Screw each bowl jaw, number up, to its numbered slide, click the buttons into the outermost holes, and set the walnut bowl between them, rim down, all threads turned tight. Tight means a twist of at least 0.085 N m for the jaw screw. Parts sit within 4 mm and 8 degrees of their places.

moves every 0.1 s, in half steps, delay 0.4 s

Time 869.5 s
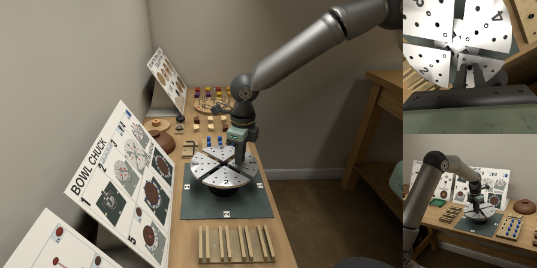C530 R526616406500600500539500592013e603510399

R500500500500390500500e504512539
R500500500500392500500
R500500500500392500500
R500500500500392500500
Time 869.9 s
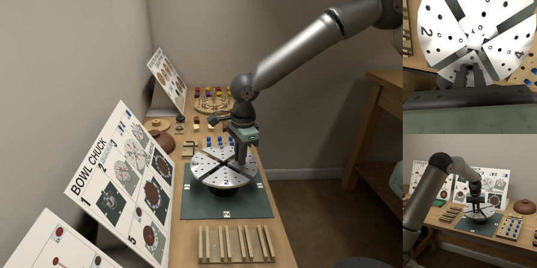C530 R526616406500600500458500591013e604511406

R500500500500392500500
R500500500500392500500
R500500500500392500500
R500502500500392500500
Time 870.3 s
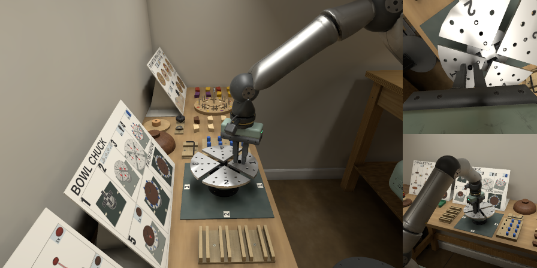C530 R526616406500600500404500529013e605514414

R500502500500392500500
R500500500500392500500e504522539
R500500500500396500500
R500500500500420500500
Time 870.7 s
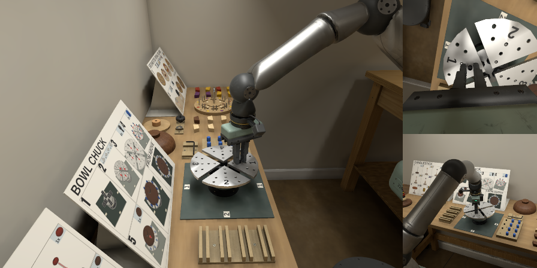C530 R526616406500600500414500449013e605517421

R500500498500448500486
R502500500500472500500
R500500500
hold
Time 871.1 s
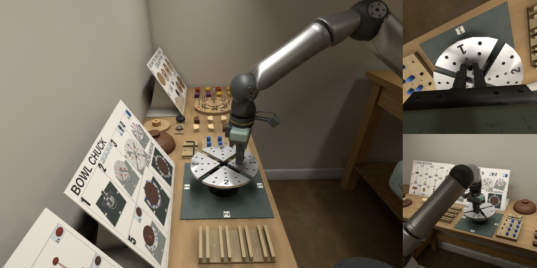C530 R526616406500600500479500402013e605521429

R500500500498500500500
hold
hold
hold
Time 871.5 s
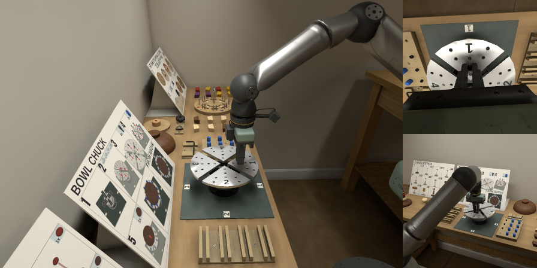C530 R526616406500600501505501400008e606523431

hold
R500500500500546500500
R500500500500594500500
R500500500502608500500
R500500500502608500500
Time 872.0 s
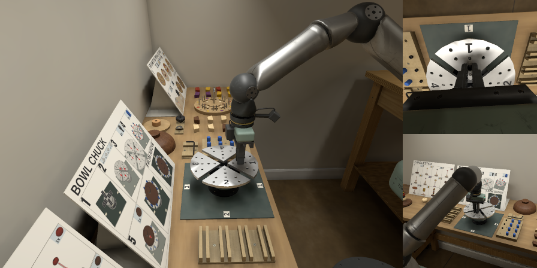C530 R526616406500600500505500400008e606523431

R500500500500608500500
R500500502500608500500
R502500502500608498500e497488471
R502500502500608498500
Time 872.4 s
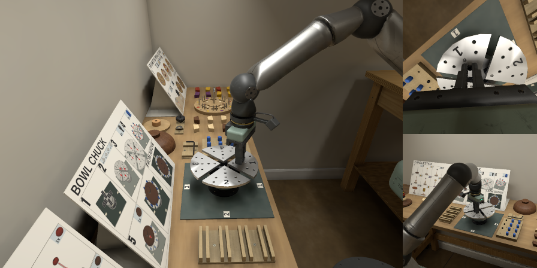C530 R526616406500600500442500418008e605519426

R502500502500608500500
R502502502502610498500
R502502502500610498500
R502502502500608498500
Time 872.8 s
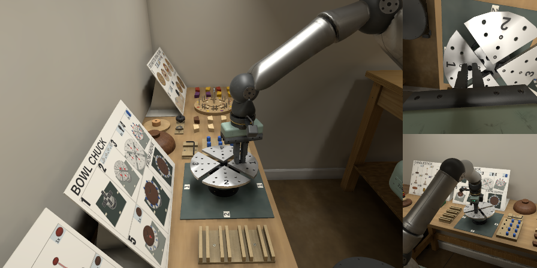C530 R526616406500600499401500488008e605515419

R504502501500608498500
R504502501500608498500
R504502501500608498500
R504502501500608498500
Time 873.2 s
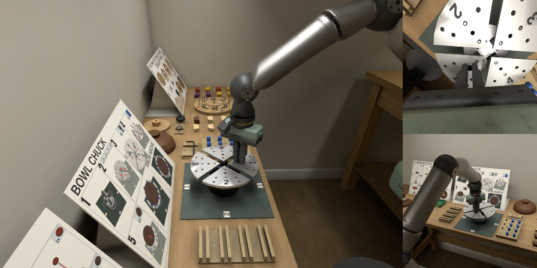C530 R525616406499600499425500566008e604513411

R504502501500608498500e496498473
R504502501500608498500
R504502501500610498500
R504502501500610498500
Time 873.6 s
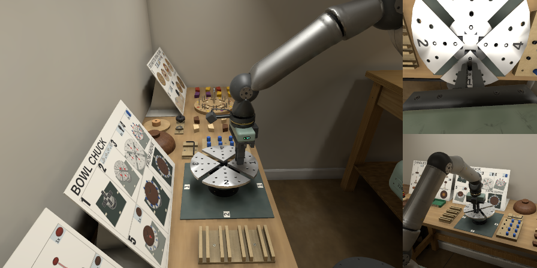C530 R525616406499600500499500600008e603511404

R502502498500608498500
R502502498500608498500
R502502498500608500500
R502502498500608500500
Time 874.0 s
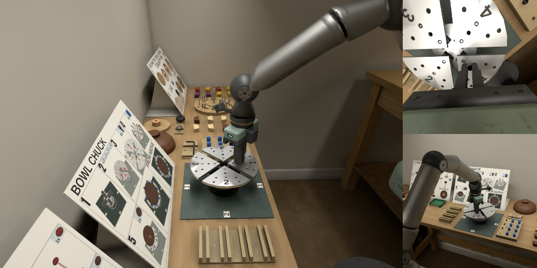C530 R525616406499600500574500567008e603510397

R502502498500608500500
R502502498500608500500
R500502498500608500500
R500502500500608500500e492506474
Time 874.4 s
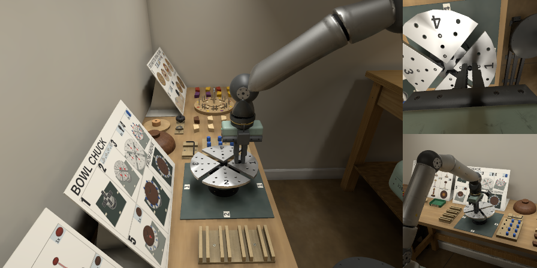C530 R526616406500600500600500490008e601511389

R500502500500608500500
R500502500500604500500
R500502500500580500500
R500502500500552500510
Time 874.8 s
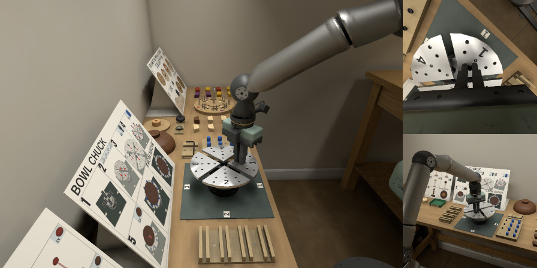C530 R526616406500600500560500420008e600512382

R500502500500528500506
hold
hold
hold
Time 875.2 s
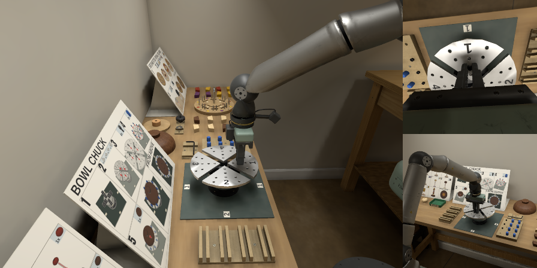C530 R526616406500600500495500400008e599513376

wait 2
R500500500500454500500
R500500500500408500500
R500498502500392500500
R500498500500392500500
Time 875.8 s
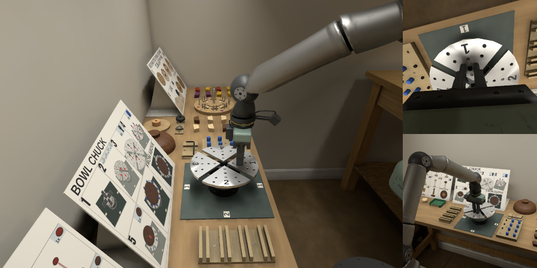C530 R526617406500600500487500401014e599514375

R500500500500392500500
R500500500500392500500
R500500500500392500500
R500500500500392500500
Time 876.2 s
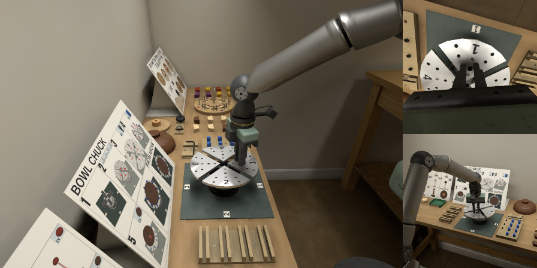C530 R526616406500600500542500409014e600512380

R500500500500390500500
R500500500500392500500
R500500500500392498500
R500500500500392498500e505502539
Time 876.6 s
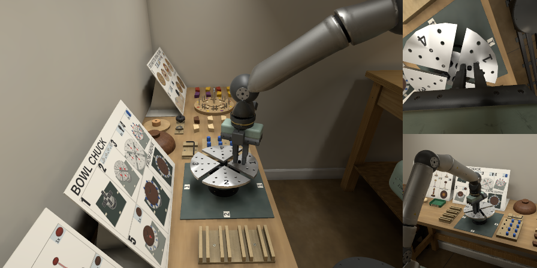C530 R526616406500600500595500470014e601511387

R500500500500392500500
R500500502498392500500
R500500500498392500500
R500502500500392500500
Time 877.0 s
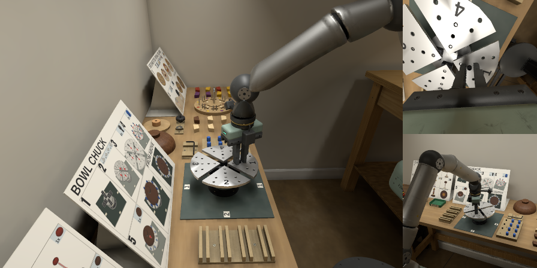C530 R526616406500600500586500551014e602510393

R502500500500392500500
R500500500500392500500
R500500500500392500500
R500500498500390500500
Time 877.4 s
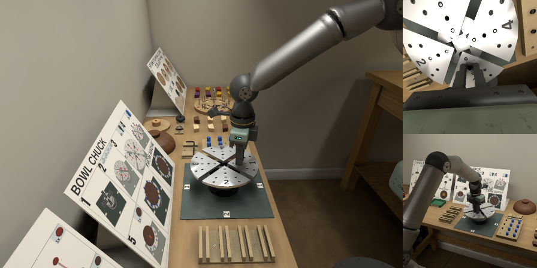C530 R526616406500600500519500598014e603511402

R500500500500392500500
R500502502500392500500
R500500500500392500500
R500500500500392500500
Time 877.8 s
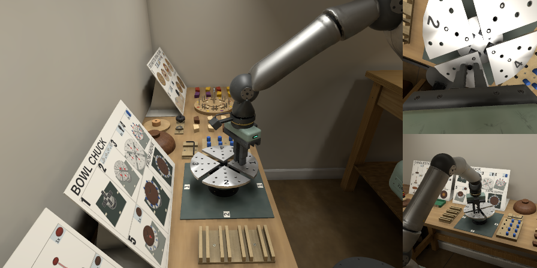C530 R526616406500600500440500580014e604512409

R500500500500392500500e503518541
R500500500500392500500
R500500500500392500500
R500500500500392500500
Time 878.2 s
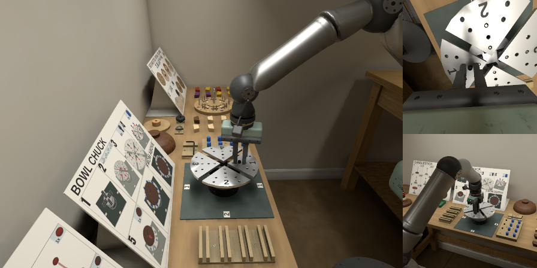C530 R526616406500600500400500509014e605514416

R500502500498392500500
R500500500498396500500
R500500500500418500500
R500500500500448500486
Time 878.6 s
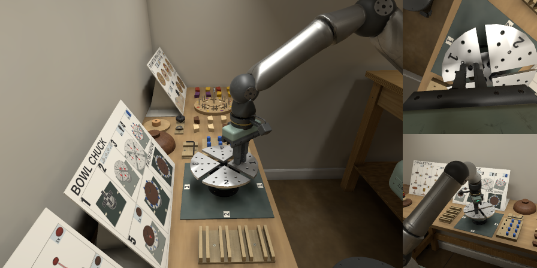C530 R526616406500600501427500432014e605518424

R500502500500474500500
R500500500500490500500
hold
hold
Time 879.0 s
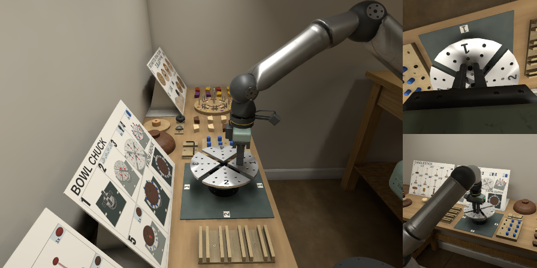C530 R526616406500600500493500400014e605522430

R500500500500548500500
R500500500500594500500
R500500500500608500500
R500502500500608500500
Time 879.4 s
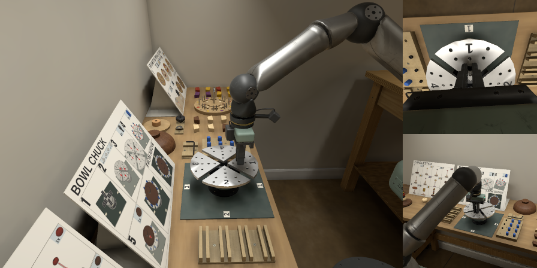C530 R526616406500600500505500400008e605523431

R500502502502608500500e497484471
R500502502502608498500
R500502502500608500500
R502502502500610500500
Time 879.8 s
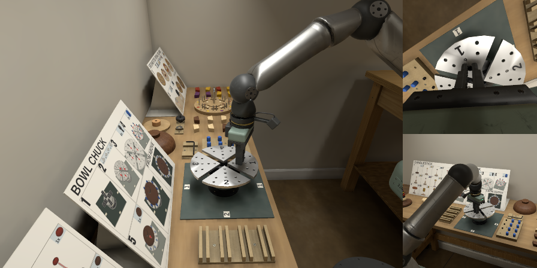C530 R526616406500600500451500413008e605520426

R502502502500610498500
R502502502500608498500
R502502502502608498500
R502502502502608498500
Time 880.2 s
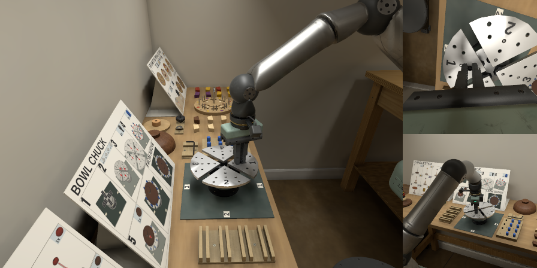C530 R526616406500600500403500478008e605516419

R504502503500608498500
R504502501500608500500
R504502501500610498500
R504502501500608498500
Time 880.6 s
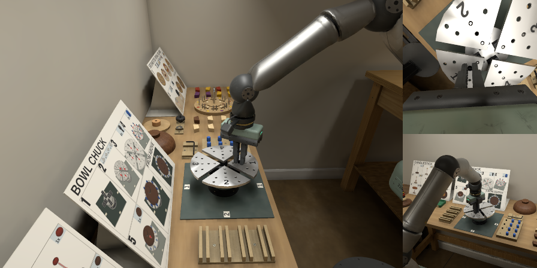C530 R525616406500600500418500558008e604513411

R504502501500608498500e496498473
R504502501500608498500
R504502501500608498500
R504502499500608498500
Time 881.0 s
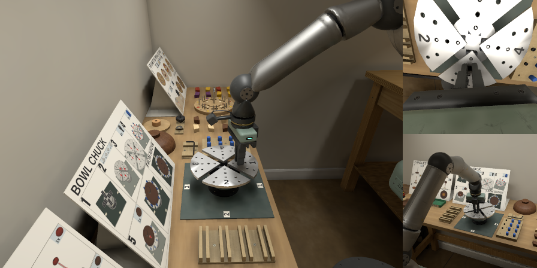C530 R525617406499600500489500599008e603511404

R502502498500608498500
R502502498500610500500
R502502498500610500500
R502502498498608500500
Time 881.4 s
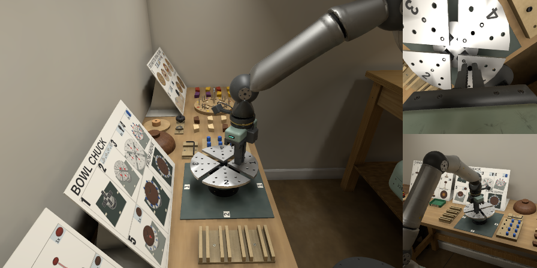C530 R525617406499600500566500575008e602511397

R502502498498608500500
R502502498500608498500
R500502498500608498500
R500502498500608500500
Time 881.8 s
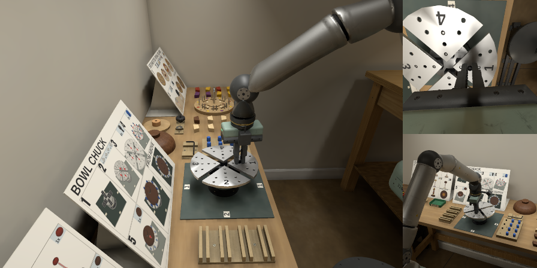C530 R526617406499600500600501501008e601511389

R500502500500608500500e494506473
R500502500500604500500
R500502500500580500500
R500502500500552498510
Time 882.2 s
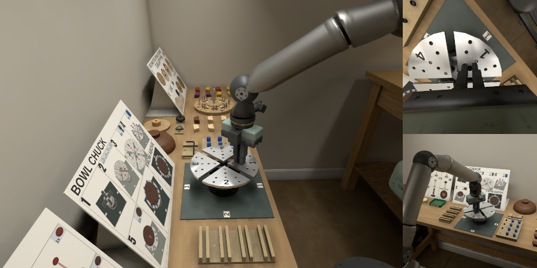C530 R526617406500600500568500426008e600512382

R500502500500528498506
hold
hold
hold
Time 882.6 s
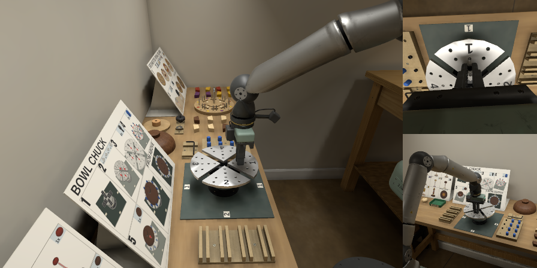C530 R526617406500600500500500400008e599513376

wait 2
R500500500500454500500
R500500500500408500500
R500500502500392502500
R500500500500390502500
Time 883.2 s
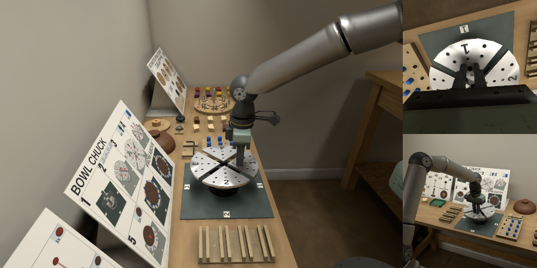C530 R526617406500600500488500401014e598514375

R500500500500392500500
R500500500500392500500
R500500500500392500500
R500500500500392500500
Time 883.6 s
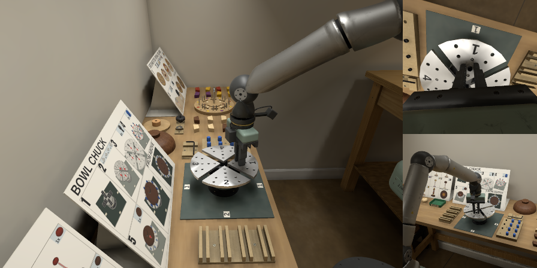C530 R526617406500600500542500409014e599512380

R498500500500392500500
R500500502500392500500
R500500500500390500500e505500539
R500500500500392500500
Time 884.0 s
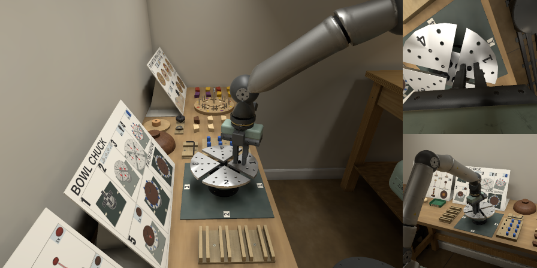C530 R526617406500600500596500470014e601511387

R500500500500392500500
R500500498500392498500
R500500500500392498500
R500500502500392500500
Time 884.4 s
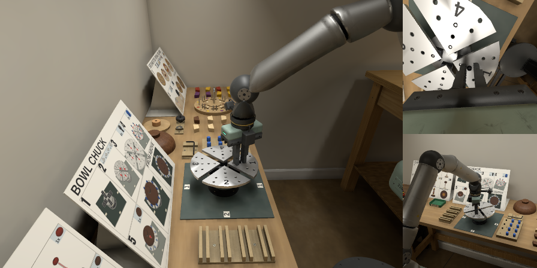C530 R526617406500600500586500551014e602510394

R502500500500392500500
R500500500500392500500
R500500500498392500500
R500500500500392500500
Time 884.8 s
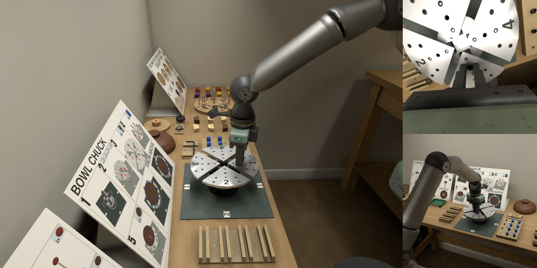C530 R526617406500600500519500598014e603511401

R500500500500390500500e504512539
R500502500500390500500
R500500502500392500500
R500500498500392500500
